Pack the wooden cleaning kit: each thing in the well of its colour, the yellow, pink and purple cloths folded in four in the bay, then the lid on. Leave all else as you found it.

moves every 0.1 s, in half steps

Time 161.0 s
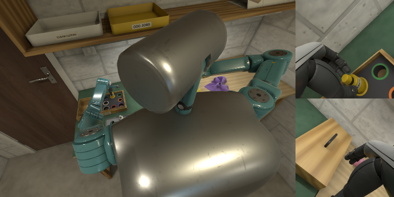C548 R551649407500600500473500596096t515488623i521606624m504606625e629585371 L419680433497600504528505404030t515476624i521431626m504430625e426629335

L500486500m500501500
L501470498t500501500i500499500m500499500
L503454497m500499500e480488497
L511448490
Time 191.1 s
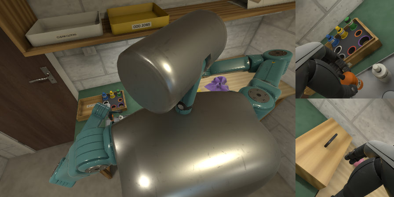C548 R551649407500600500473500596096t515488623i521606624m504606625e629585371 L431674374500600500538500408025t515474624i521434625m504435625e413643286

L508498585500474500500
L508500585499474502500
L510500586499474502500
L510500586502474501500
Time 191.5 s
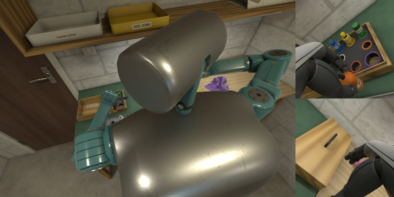C548 R551649407500600500473500596096t515488623i521606624m504606625e629585371 L433674393500600499556499417025t515474624i521434625m504435625e423647307

L508500585502474501500e544486584
L508500585499474502500
L508500585499474502500
L508500585502474501500
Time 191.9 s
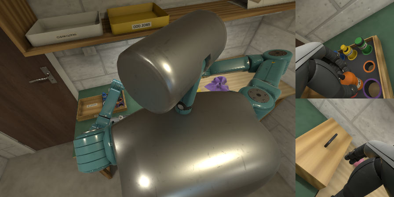C548 R551649407500600500473500596096t515488623i521606624m504606625e629585371 L435674411500600498571499429025t515474624i521434625m504435625e434642326

L506508570502480501500
L504522547501486502500
L502526523
L500520508502498501500
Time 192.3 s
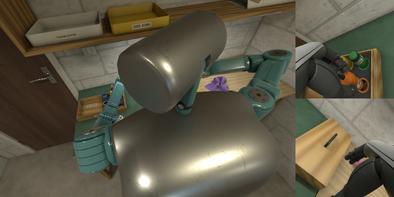C548 R551649407500600500473500596096t515488623i521606624m504606625e629585371 L436677423499600498578499438025t515474624i521434625m504435625e442637336

L498512501
hold
hold
hold
hold
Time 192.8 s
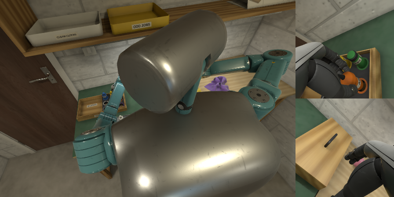C548 R551649407500600500473500596096t515488623i521606624m504606625e629585371 L436678423499600498578500438025t515474624i521434625m504435625e442637336

L500502500
hold
L501504498502500501500
L501506498
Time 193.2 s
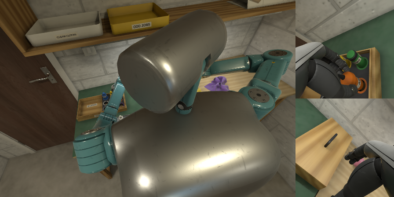C548 R551649407500600500473500596096t515488623i521606624m504606625e629585371 L436679422499600499578500438025t515474624i521434625m504435625e442637335

L500508500
L500508500
L500510500
L500510500
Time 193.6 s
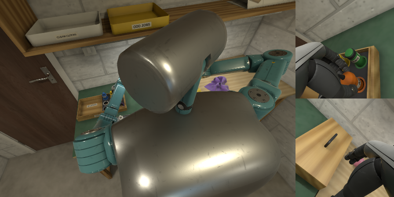C548 R551649407500600500473500596096t515488623i521606624m504606625e629585371 L436681423499600499578500438025t515474624i521434625m504435625e442638335

L500510500t500487497
L500512500
L500512500
L500512500
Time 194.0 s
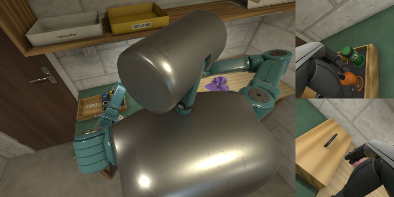C548 R551649407500600500473500596096t515488623i521606624m504606625e629585371 L436684423499600499578500438025t515474624i521434625m504435625e442638335

L500510500
L500510500
L500512500
L500512500
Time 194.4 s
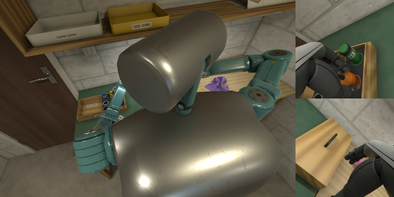C548 R551649407500600500473500596096t515488623i521606624m504606625e629585371 L436686423499600499578500438025t515474624i521434625m504435625e443638335

L500508500
L502504501
hold
L500504500
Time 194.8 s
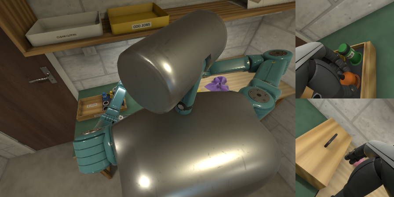C548 R551649407500600500473500596096t515488623i521606624m504606625e629585371 L436686423499600499578501438025t515474624i521434625m504435625e443638335

hold
hold
L500500500
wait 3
Lt500492498i500505499m500503499
Lt500499500i500501500m500501500
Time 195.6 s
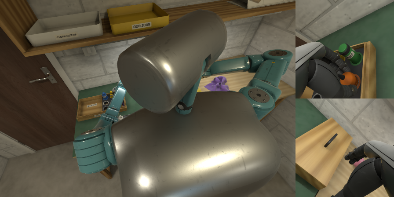C548 R551649407500600500473500596096t515488623i521606624m504606625e629585371 L436686423499600499578500438025t515474624i521434625m504435625e443638335

Lt500501500i500499500m500499500
Lt500501500i500498500m500498500
Lt500502500i500498500m500498500
Lt500502500i500497500m500497500
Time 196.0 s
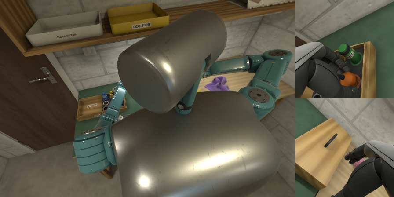C548 R551649407500600500473500596096t515488623i521606624m504606625e629585371 L436686423499600499578500438029t515476624i521432625m504433625e443638335

Lt500506500i500494500m500492500
Lt500505500i500494500
hold
Li500498500
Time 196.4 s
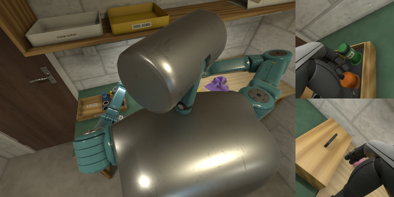C548 R551649407500600500473500596096t515488623i521606624m504606625e629585371 L436686423499600499578500438042t514482624i521425625m503425625e443638335

Lt501500500
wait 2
L500488500m501500500
L501474498
L501454498
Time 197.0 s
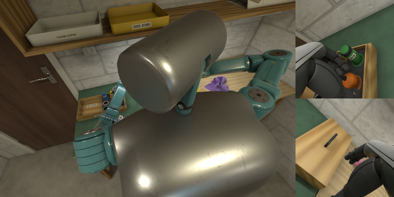C548 R551649407500600500473500596096t515488623i521606624m504606625e629585371 L436684423499600499578501438041t515482624i521425625m504425625e443638335

L500446492t500502500i500498500m500498500
L505458464500504500500
L510480432501508498500i500498500e463532447
L515496413501510498500e456538430
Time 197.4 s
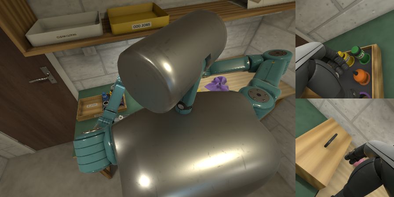C548 R551649407500600500473500596096t515488623i521606624m504606625e629585371 L437675415499600500576501436045t515483624i521423625m504423625e438642329

L517504407498510499500
L517508407498512499500
L517508407498512499500
L517506407498510499500
